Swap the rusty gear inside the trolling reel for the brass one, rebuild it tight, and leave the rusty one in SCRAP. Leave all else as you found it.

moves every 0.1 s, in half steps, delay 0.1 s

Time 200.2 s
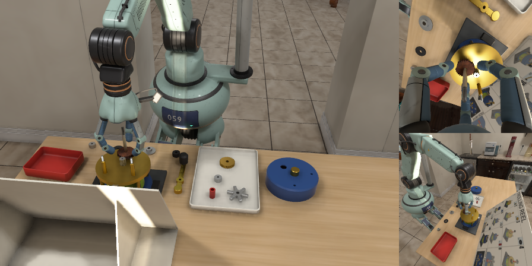C535 R455633430500600500490500400051t500466647i529517647m471517647e471543510

R500506500
hold
R500500500
Rt500502500i499499500m501499500
Rt500506500i496497500m504498500
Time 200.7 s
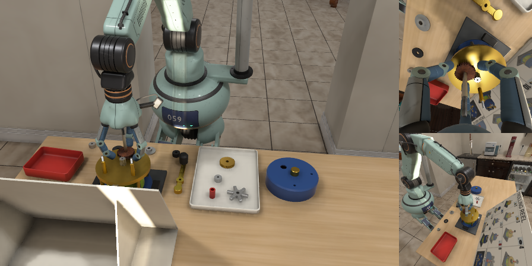C535 R455637430500600500490500400051t500466647i529517647m471517647e471543509

hold
Rt500506500i496498500m504498500
Rt500506500i496498500m504498500
Rt500501500i496498500m504497500
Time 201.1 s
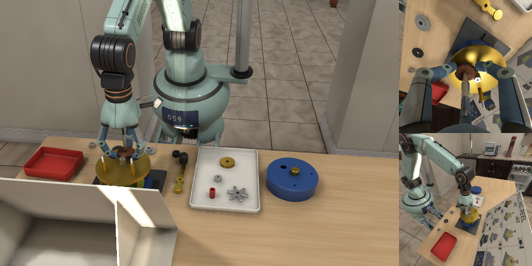C535 R455637430500600500490500400042t500472647i526514647m475515646e471543509

Ri496498500m500499500
Rt500505498i497498499m503498499
Rt500509497i494496497m507496497
Rt500511496i491495496m511494496
Rt500509497i493496497m509495497
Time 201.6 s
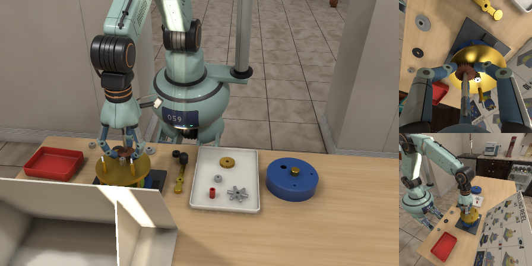C535 R455637430500600500490500400038t500474647i523513646m476514647e471543509

R500486500m508495497
R500464500
R500446500
R500438498
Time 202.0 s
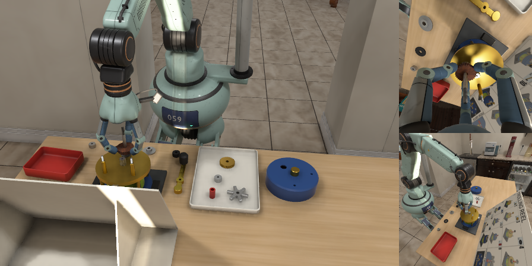C535 R455632430500600500490500400037t500474647i523513646m476514647e471542511

R500436498i492495496m509494496
R500434498t500509497i491495496m510494496
R500432498t500511496i490494496m511493495
R500432500
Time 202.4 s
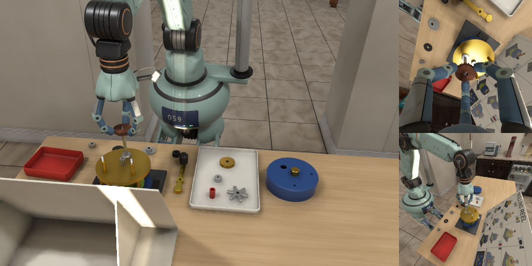C535 R455618430500600500490500400037t500474647i523513646m476514646e471540514

R485440506
R462454513500502500500
R431474522500504500500
R402492530502504500500
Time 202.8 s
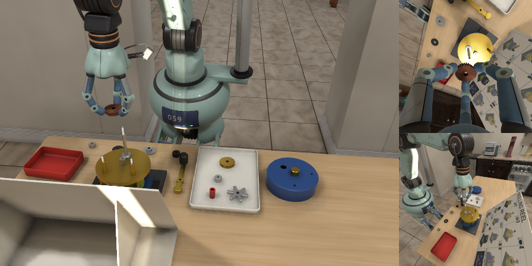C535 R449606432500600499489499401037t500475647i523513646m476514646e471538516

R387508536502504500500
R383520537500504502500
R387536536500504502500
R397554534500504500500
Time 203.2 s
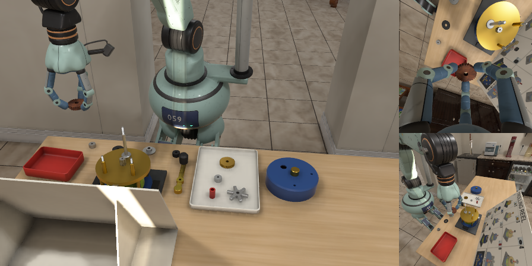C535 R425609440500600500486500401037t500475647i523513646m476514646e463539518

R408576529500504500500
R426594525500504502500
R447606518500504502500
R466610512500504502500
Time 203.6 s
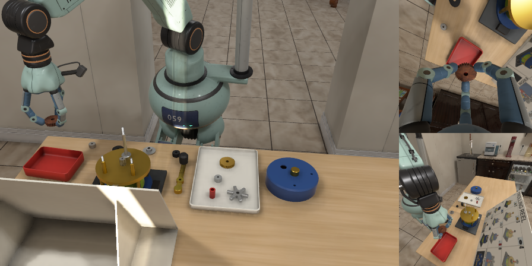C535 R408624445501600500484500401037t500475647i523513646m476514646e454543516

R483598506500504502500
R493574504
R498540500498502500500
R500514500
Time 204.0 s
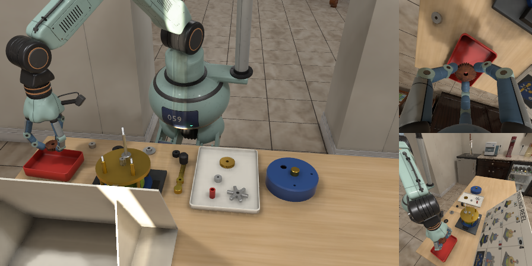C535 R403646447500600501481501402037t500475647i523513646m476514646e449548512

hold
hold
R493518485
R486538473500498500500
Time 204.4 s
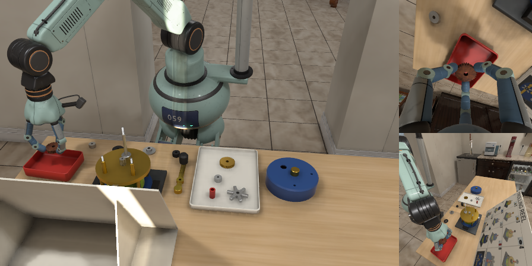C535 R402647447500600500480500402037t500475647i523513646m476514646e449549511

R489550478
R496552491
R500542500
R502528502
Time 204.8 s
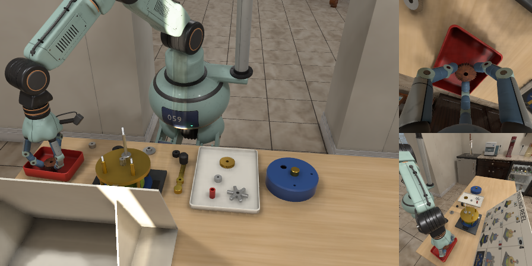C535 R400658443500600500481500402037t500475647i523513646m476514646e446556506

R502512500
R500502500
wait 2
Rt500505499i495497498m506496498
Rt500499500i499500500m501500500
Rt500498500i502501500m498501500
Rt500496500i503502500m497502500
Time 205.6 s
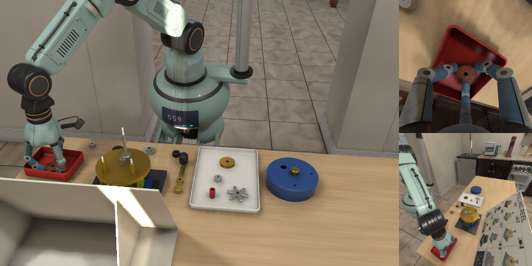C535 R401660443500600500481500402039t500474647i524514646m476515647e445557505

hold
Rm498501500
Rt500498500i502501500
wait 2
R500500500t500499500m499500500
R500482500i501500500
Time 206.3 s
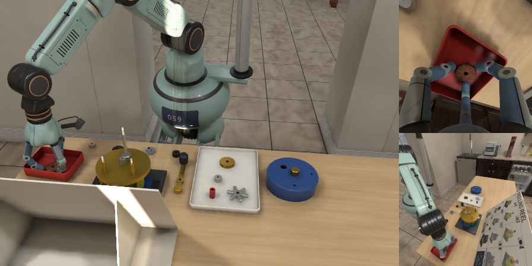C535 R401660443500600500481500402046t500470647i527516646m473516646e445557505

R500450500
R506422501500498500500t500499500i500499500m501499500
R516404500502496500500i499500500
R537398502502492500500
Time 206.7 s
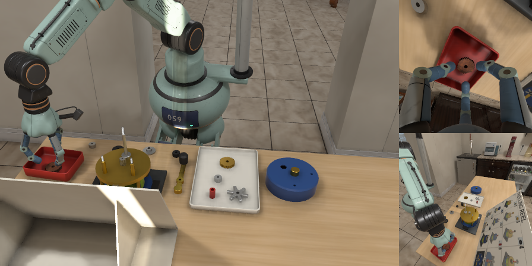C535 R401651443500600500482500402047t500469647i528516646m472516646e447553508

R560408503500486500500
R583422504500482500500
R599438504500478500500
R610454506502476500500
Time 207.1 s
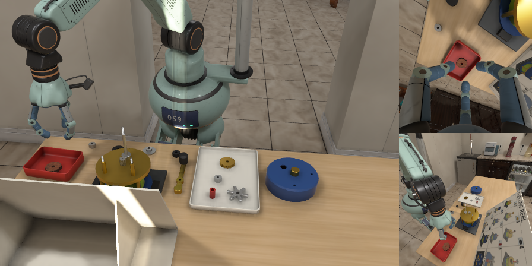C535 R414630444500600500491500400046t500469647i527516646m473515646e456542515

R616466506502474500500
R616478506502474498500
R621484507500472498500
R621490507500470498500
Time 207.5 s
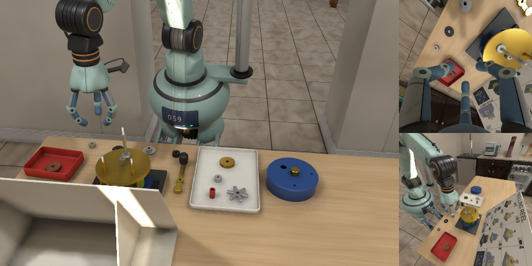C535 R439622445499600500511500401046t500469647i527516646m473515646e468534523

R621494507502470498500
R620500505502470498500
R622502505500468498500
R622508505500468498500
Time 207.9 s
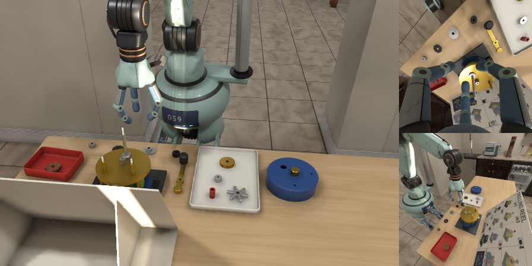C535 R465621446499600500533500406046t500469647i527516646m473515646e476530528

R623512507502468500500
R618520506502468500500
R618530506500468498500
R614542505500470498500
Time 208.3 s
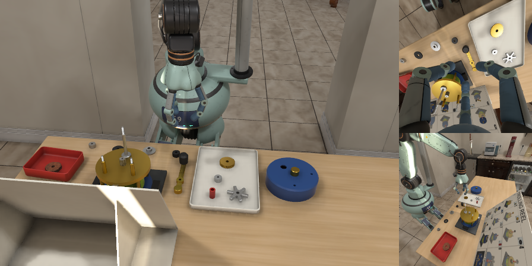C535 R492623448499600500555501416046t500469647i527516646m473515646e482530528

R606556505500472498500
R589572504500476498500
R567584505502480498500
R542582503502486498500
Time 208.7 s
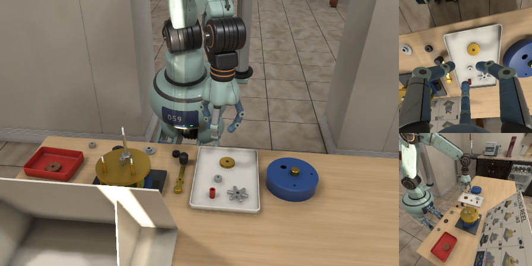C535 R515636449499600500571501430046t500469647i527516646m473515646e489534522

R521566501500492498500
R506542501
hold
R498502500
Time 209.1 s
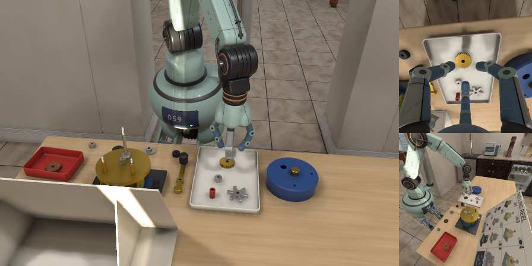C535 R521650449499600500576501435046t500469647i527516646m473515646e493538515

R500500500
hold
R497508503t500496500i504502500m496502500
R492524508
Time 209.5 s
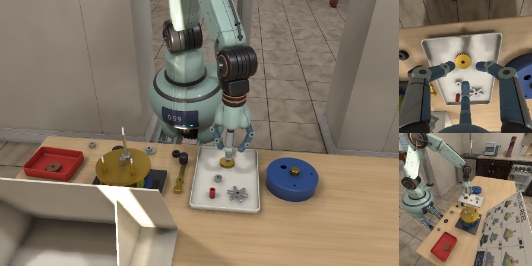C535 R521651449500600500576500435046t500469647i527516646m473515646e493538515

R492536508
R497538505
R498534502
R500524500
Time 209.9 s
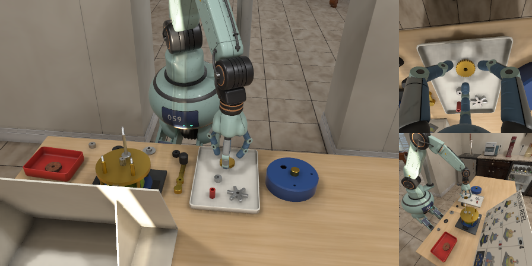C535 R520657451500600500576500435054t500465647i530518646m470517646e493540513

R500514500
R500506500
Ri500500501
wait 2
Rt500505500i496498500m504498500
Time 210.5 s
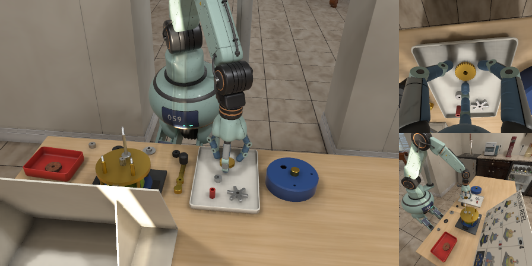C535 R520660451500600500576500435054t500465647i530517646m470517646e494541511

hold
Rt500505500
Rt500505500i496498500m504498500
Rt500505500m504498500
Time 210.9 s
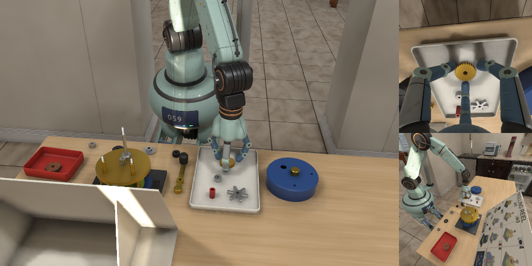C535 R520660451500600500576500435046t500470647i528516646m473515646e494541511

Rt500505500i496498500
Rt500505500m504498500
Rt500499500i497498500m504498500
Rt500502499i498499499m502499499
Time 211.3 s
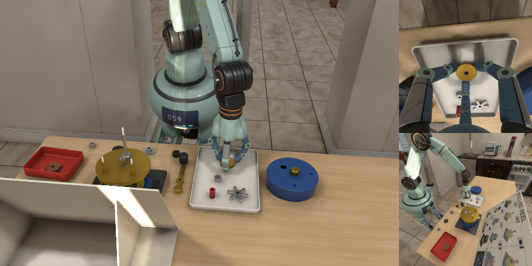C535 R519660451500600500576500435039t500474647i525515646m476514647e494541511

Rt500506498i494496498m506496498
Rt500510496i490495496m509495496
Rm510494496
R500492500i490494497
